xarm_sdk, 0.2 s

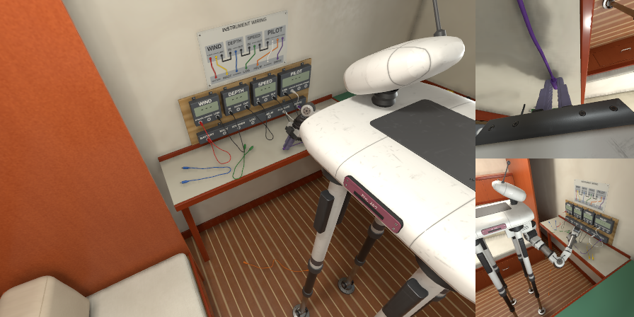R 652 -49 823, 3 50 -87, -100 8 1, 11. Base. Camera -188 524 1705, 69 -24 -68, -42 -90 -11
arm.set_servo_cartesian([652.0, -48.8, 822.6, 179.6, 30.0, -94.5])
arm.set_gripper_position(86)
base.move(0.0, 0.0, 0.0)

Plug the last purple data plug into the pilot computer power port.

arm.set_servo_cartesian([654.9, -53.8, 857.6, 179.6, 30.0, -96.0])
arm.set_gripper_position(0)
base.move(0.2, 0.0, 0.0)
